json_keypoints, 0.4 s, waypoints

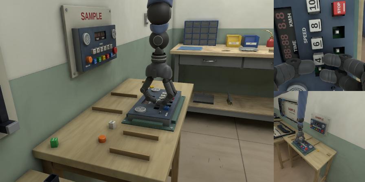R 301 -709 54, 2 1 -100, -10 99 1, 10, tips 0 -19 160, 15 15 161, -15 12 159. Base. Camera 1023 -329 404, -78 -53 -34, -55 83 -2
{"arm": {"points": [298.4, -710.0, 174.0, 302.3, -723.6, 53.8, 299.2, -693.4, 54.2], "thumb": [0.0, -19.2, 159.6], "index": [15.2, 15.5, 160.6], "middle": [-15.2, 11.7, 159.1]}, "base": [0.0, 0.0, 0.000]}

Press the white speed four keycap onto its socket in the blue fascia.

{"arm": {"points": [296.1, -710.4, 182.4, 298.6, -718.5, 60.9, 294.2, -676.4, 65.4], "thumb": [0.0, -23.6, 159.6], "index": [15.2, 21.4, 160.5], "middle": [-15.2, 20.9, 159.6]}}
